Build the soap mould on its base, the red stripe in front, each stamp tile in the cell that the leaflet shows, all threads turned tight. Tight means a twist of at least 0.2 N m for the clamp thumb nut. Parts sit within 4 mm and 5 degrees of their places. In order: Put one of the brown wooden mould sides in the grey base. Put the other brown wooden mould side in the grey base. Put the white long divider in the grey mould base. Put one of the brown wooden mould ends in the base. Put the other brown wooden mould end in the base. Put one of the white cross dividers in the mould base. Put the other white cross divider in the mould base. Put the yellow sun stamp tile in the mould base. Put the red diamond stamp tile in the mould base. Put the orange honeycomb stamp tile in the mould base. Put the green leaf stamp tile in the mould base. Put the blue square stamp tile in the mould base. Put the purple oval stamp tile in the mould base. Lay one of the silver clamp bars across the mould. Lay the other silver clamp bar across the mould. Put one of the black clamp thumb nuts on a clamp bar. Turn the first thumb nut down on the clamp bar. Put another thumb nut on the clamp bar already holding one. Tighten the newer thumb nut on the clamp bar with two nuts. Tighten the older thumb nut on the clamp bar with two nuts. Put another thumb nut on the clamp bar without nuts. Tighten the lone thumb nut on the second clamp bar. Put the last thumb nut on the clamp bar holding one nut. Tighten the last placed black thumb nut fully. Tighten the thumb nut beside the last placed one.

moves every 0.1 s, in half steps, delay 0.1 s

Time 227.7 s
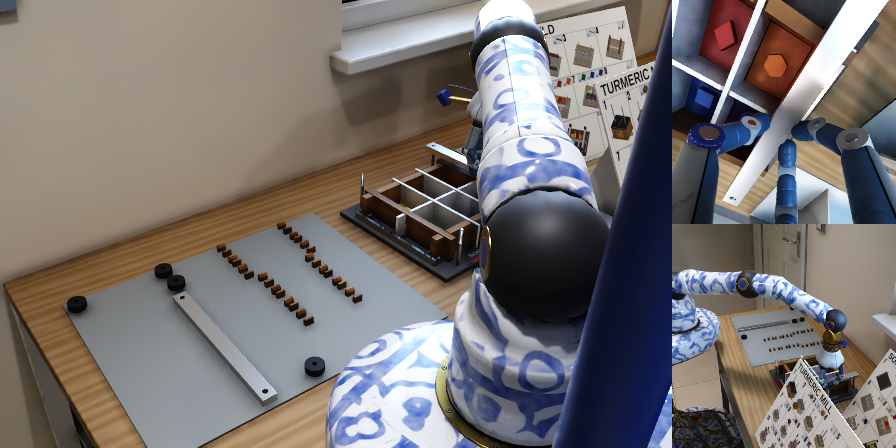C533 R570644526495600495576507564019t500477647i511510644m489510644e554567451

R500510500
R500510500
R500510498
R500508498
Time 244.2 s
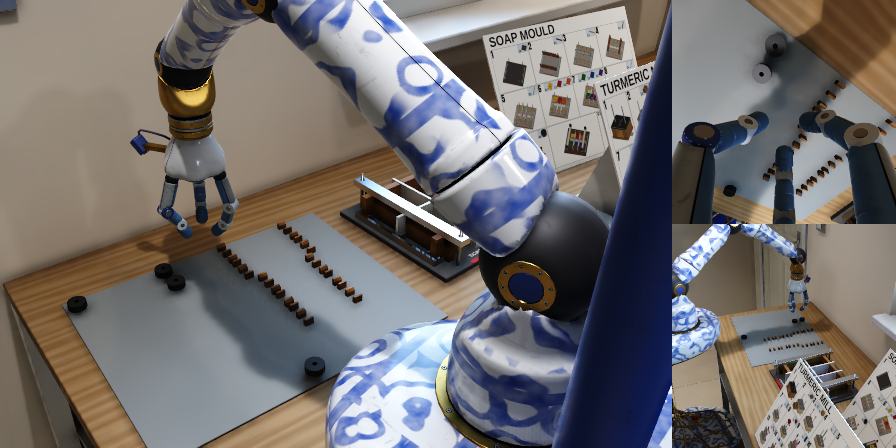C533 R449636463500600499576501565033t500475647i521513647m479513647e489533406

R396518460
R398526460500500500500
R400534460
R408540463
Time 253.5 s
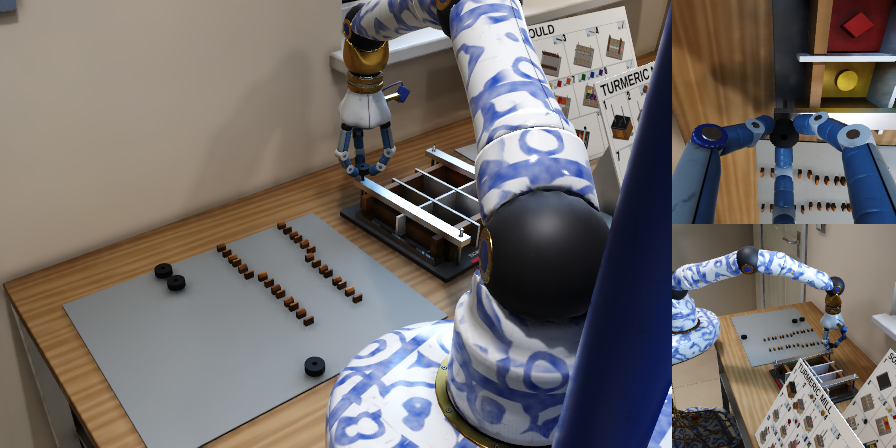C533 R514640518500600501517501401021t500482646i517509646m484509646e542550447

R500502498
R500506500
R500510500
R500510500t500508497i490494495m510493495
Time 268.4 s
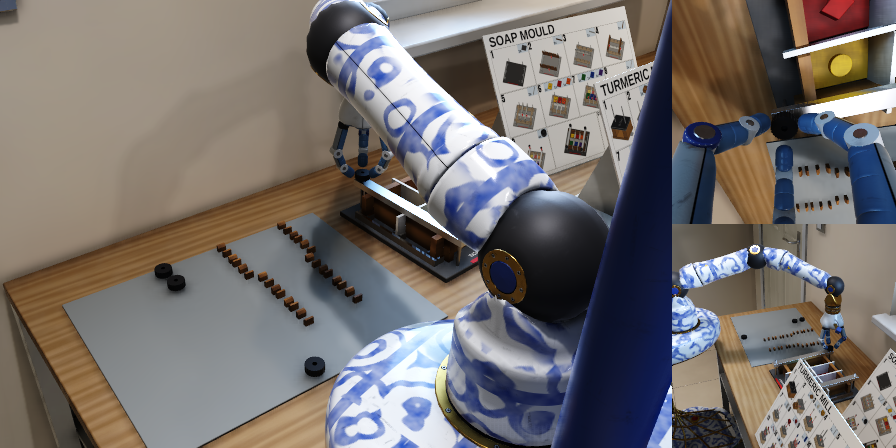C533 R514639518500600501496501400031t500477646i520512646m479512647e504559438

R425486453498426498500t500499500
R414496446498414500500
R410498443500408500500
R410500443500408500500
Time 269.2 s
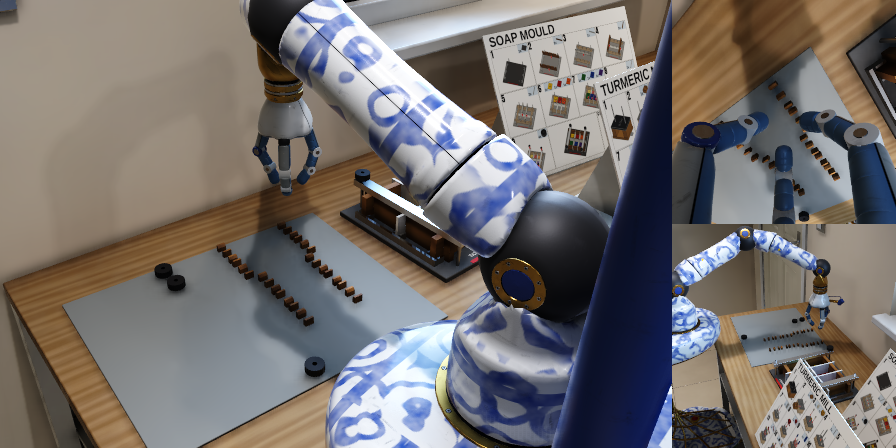C533 R482636498501600501587500451033t500475647i522513647m479512647e490547420

R410504445498408500500e475496466
R410512445498410502500
R412520444498412502500
R412526446500412502500
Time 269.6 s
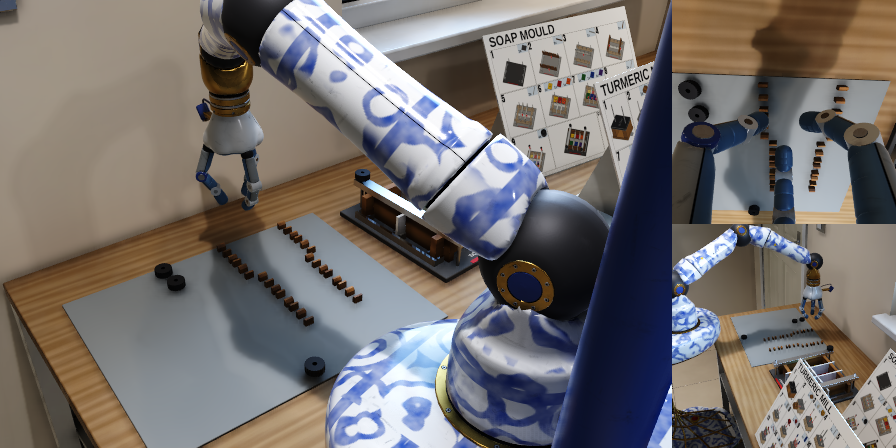C533 R461637485501600500597499523033t500475647i522513647m479512647e485545413

R414534448500414500500
R421538450500420500500
R431540457498430502500
R444536465498442502500
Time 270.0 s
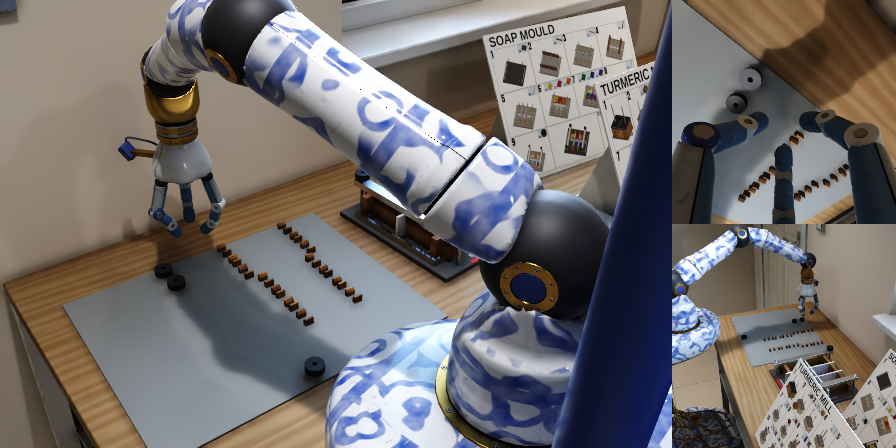C533 R443644474501600500565499576033t500475647i522513647m479512647e481549410

R459528474500458502500
R474516482500474502500
R489508493
R498502500500498500500
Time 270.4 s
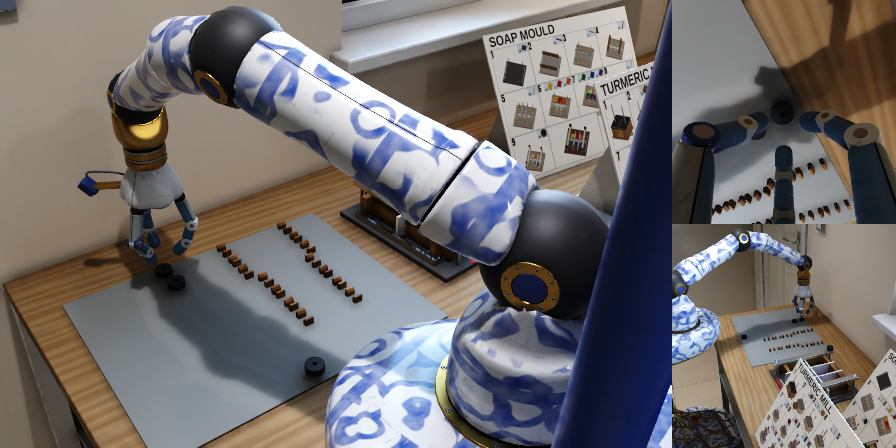C533 R433650468500600500537500593033t500475647i522513647m479512647e478554409

hold
hold
R500510500
R500520500
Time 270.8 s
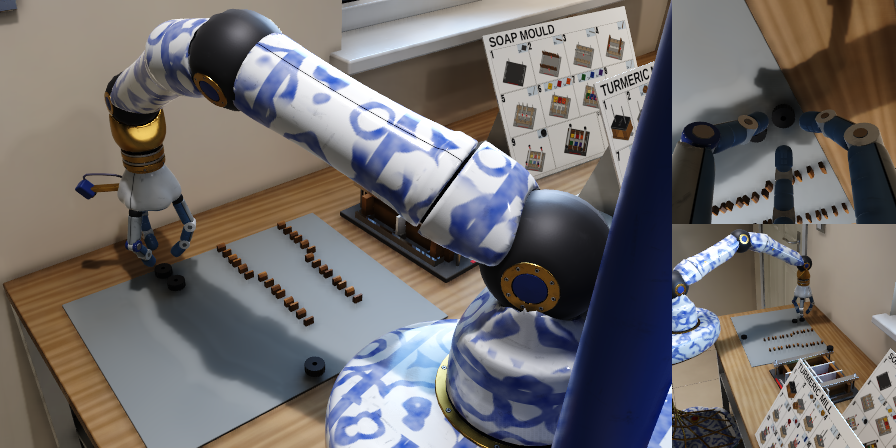C533 R433650468500600500536500593033t500475647i522513647m479512647e478554409

R500526502
R500528500
R500526500
R500524500
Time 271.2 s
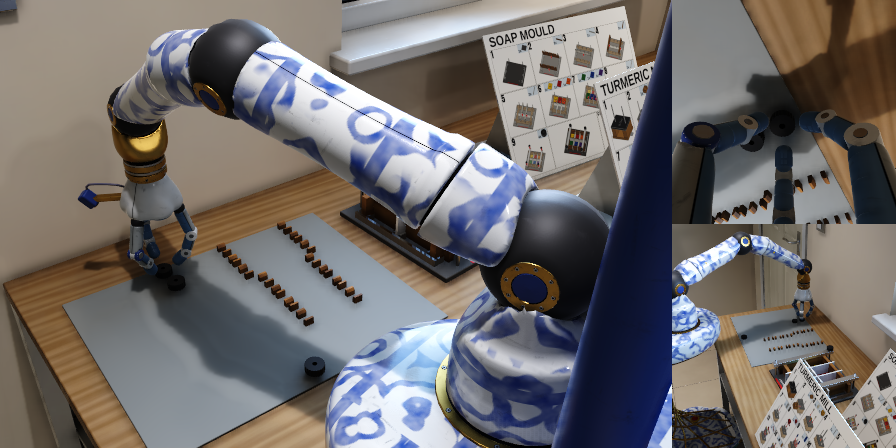C533 R433655468500600500536500593033t500475647i522513647m479512647e478557410

R502516500
R500508500
R500502500
hold
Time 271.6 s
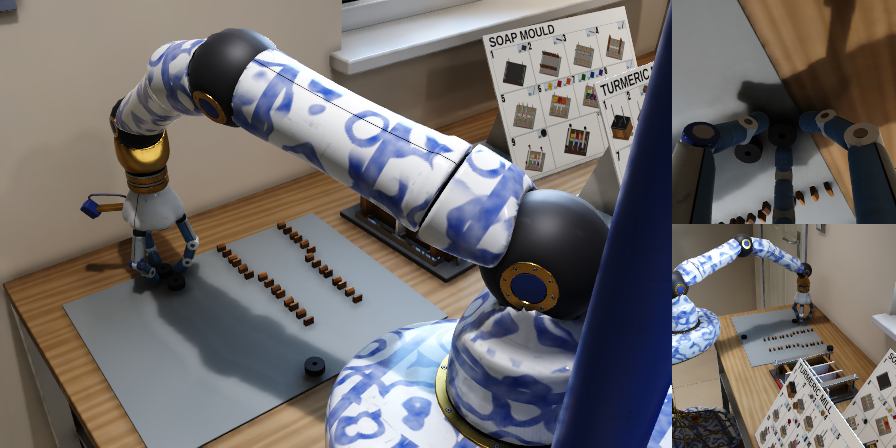C533 R433659468500600500536500593033t500475647i522513647m479512647e477559411

Rt500503500i497498500m503498500
Rt500505500i495497500m505497500
Rt500505500
Rt500505500i495497500m505498500
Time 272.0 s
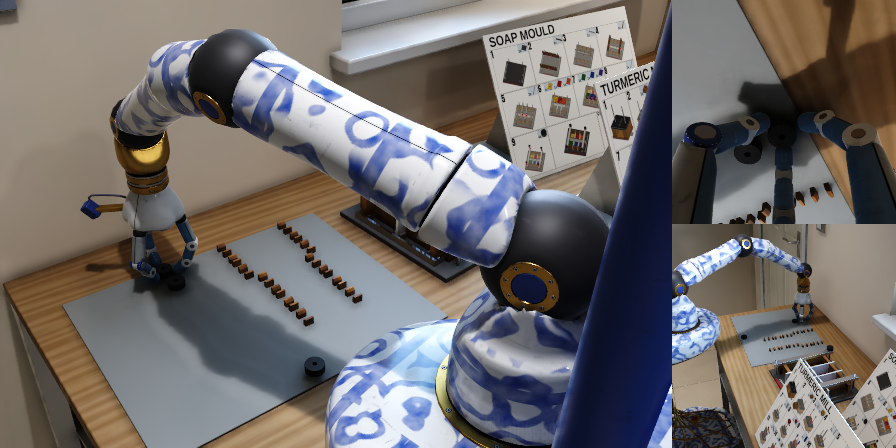C533 R433659468500600500536500593030t500476647i520512647m480511647e477559411

Rt500503499i496498498m504498498
Rt500506497i491495495m509495495
Rt500510495i486492492m514492492
Rt500511495m514491492
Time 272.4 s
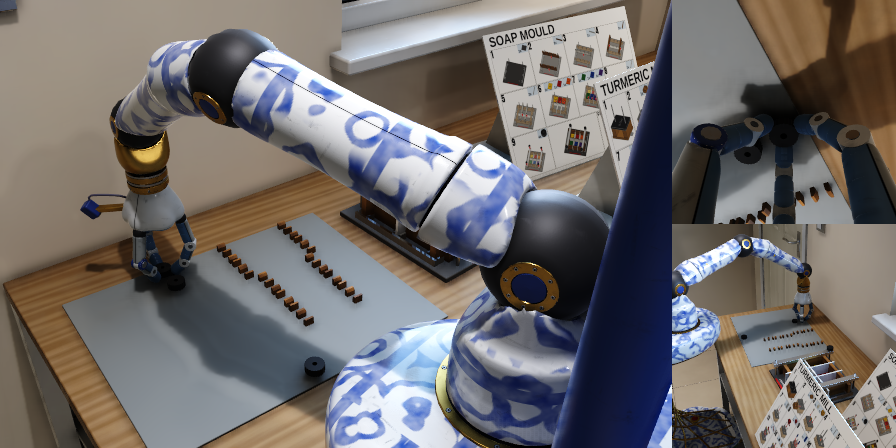C533 R433659468500600500536500593022t500480646i516509646m484509646e477559411

Ri486492493
Rt500511495
Rm515492492
Ri486492492
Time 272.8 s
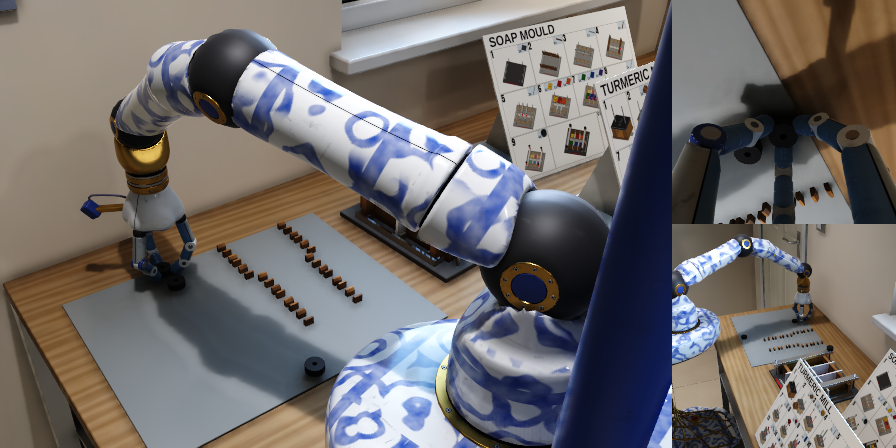C533 R433659468500600500536500593020t500481646i516509646m484509646e477559411

Rt500512495
R500496500m515491492
R500484500
R500468500
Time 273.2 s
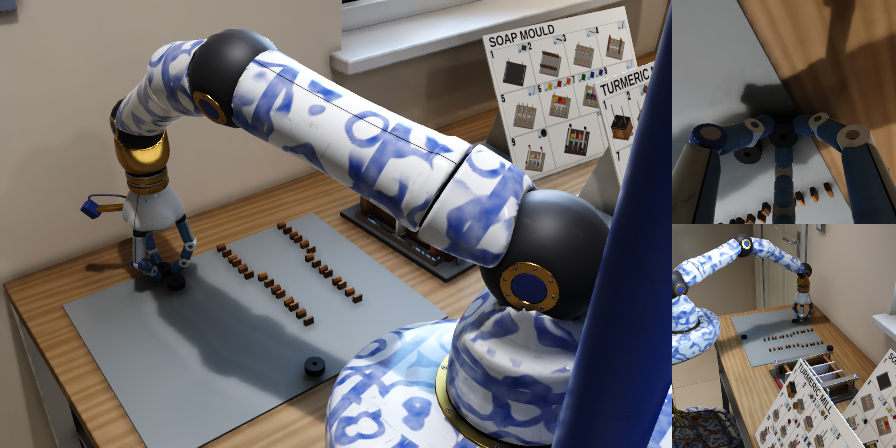C533 R433659468500600500536500593020t500481646i516509646m484509646e477559411

R500446500
R504430500500498500500
R514420501500486500500
R530420501500472500500
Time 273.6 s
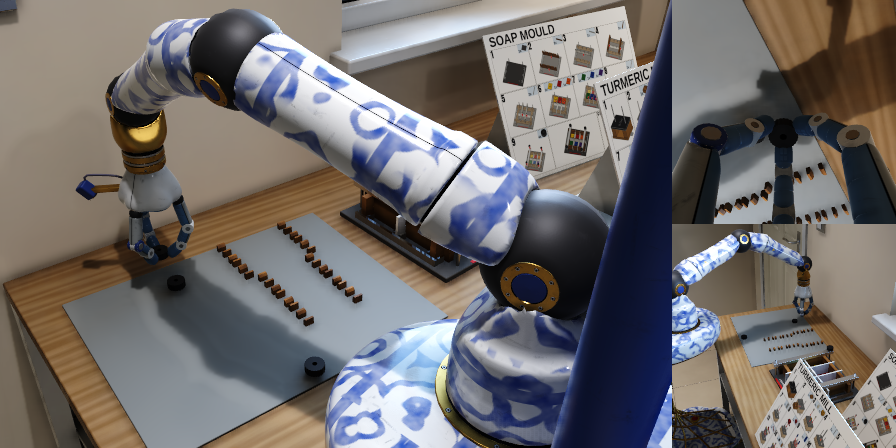C533 R433649468500600500536500593020t500481646i515509646m484509646e479553409

R559436502500448500500e535430490
R585454504500426498500e546428495
R601476504498410498500e557432506
R609490505498402498500e564438514
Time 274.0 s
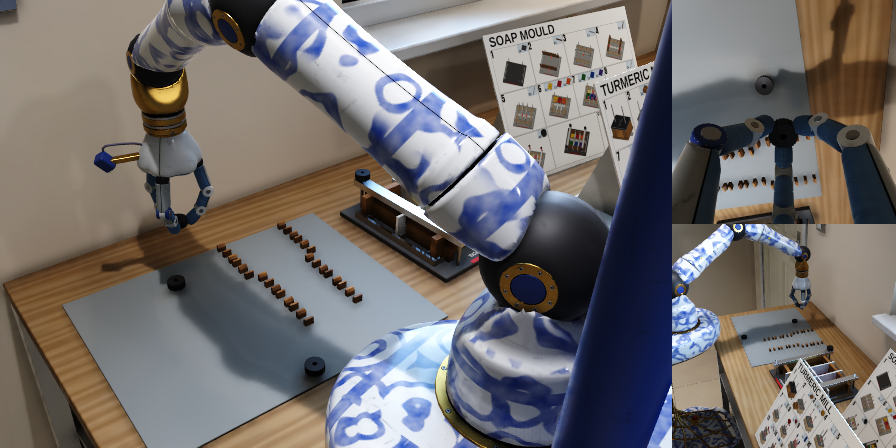C533 R442636468499600501509499600020t500481646i515509646m484509646e486538407

R611500505500400500500
R611500505500400500500
R611500505500402498500
R611500505500402498500
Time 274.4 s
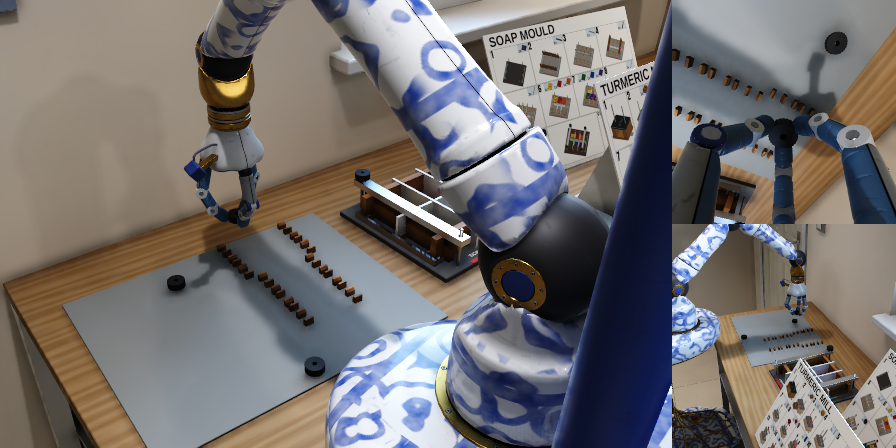C533 R467634469499600501435499576020t500481646i515509646m484509646e501526410

R609500503500400498500
R609498503500400498500
R609498505500400498500
R611500505500402498500
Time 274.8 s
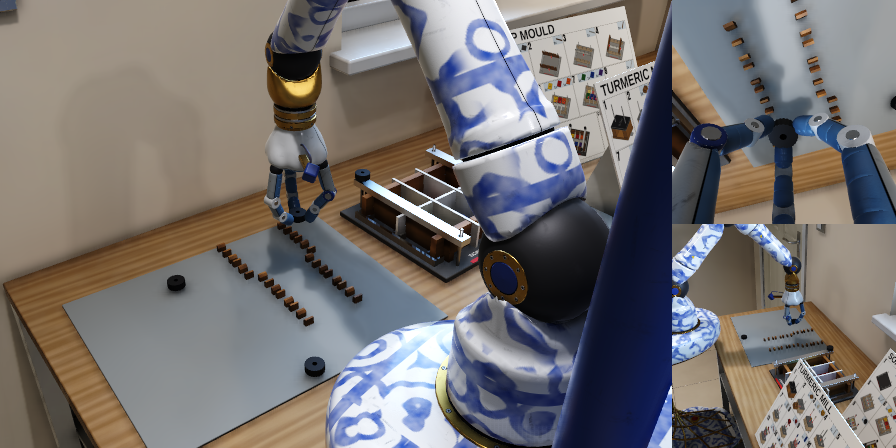C533 R490634470499600501401499514020t500481646i515509646m484509646e516518414

R609500505498402498500
R609498505498400500500
R609498505500400500500
R611500503500402500500
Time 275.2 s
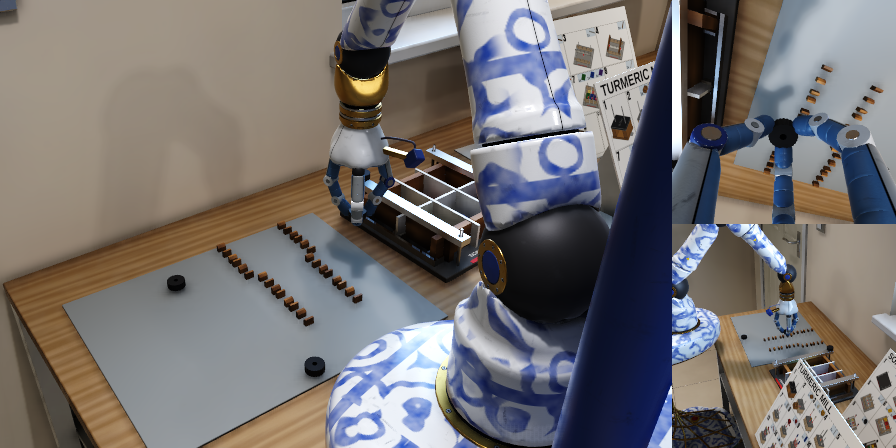C533 R510634471500600500411500454020t500481646i515509646m484509646e533515416

R609500503500402498500
R607500505500402498500
R599500504500410500500
R585500502500422500500e576504494
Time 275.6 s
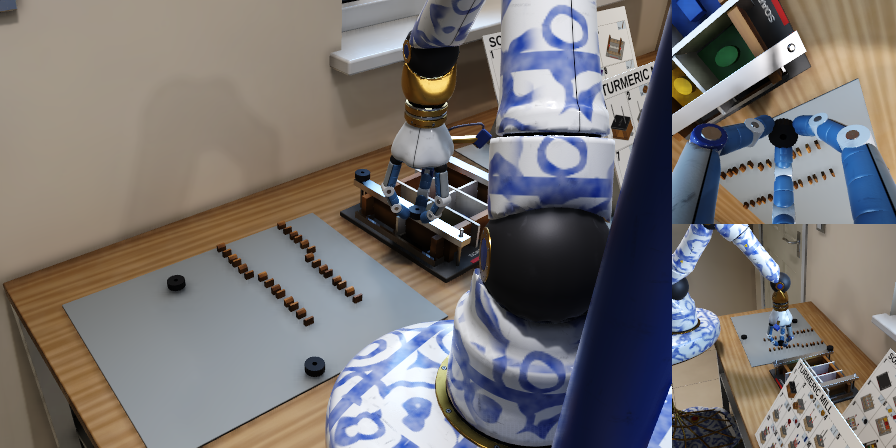C533 R536634472500600500473500404020t500481646i515509646m484509646e549513417

R564500502502442500500e580508494
R544498502502460500500e578512494
R522498502500480500500e550510497
hold
